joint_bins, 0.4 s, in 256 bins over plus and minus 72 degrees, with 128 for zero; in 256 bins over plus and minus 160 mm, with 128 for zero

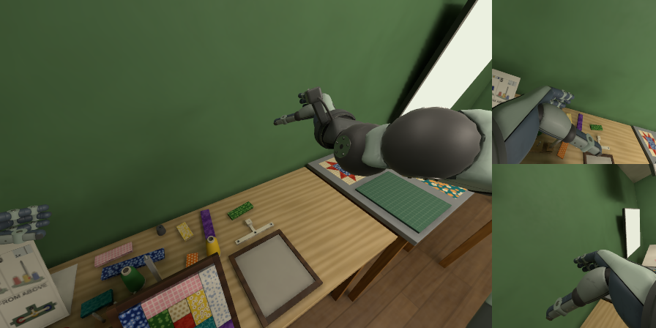R joints 158 52 69 128 76 32 53, 510 -219 626, 83 46 -31, 54 -80 28, 81, tips 13 -10 103, 18 89 104, 3 90 105, -11 90 102. L joints 156 92 83 139 72 -13 39, 397 245 529, 41 -85 -32, -81 -50 30, 81, tips 13 10 103, 18 -89 104, 3 -89 105, -11 -90 102. Torso joints 810. Base. Head -14 36. Camera 139 -25 779, 78 -19 -60, -24 -97 0

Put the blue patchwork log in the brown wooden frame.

127 129 128 128 127 128 126 255 128 128 128 128 128 128 128 128 128 128 128 128 128 127 128 128 127 129 129 255 128 128 128 128 128 128 128 128 128 128 128 128 128 128 128 128 128 128
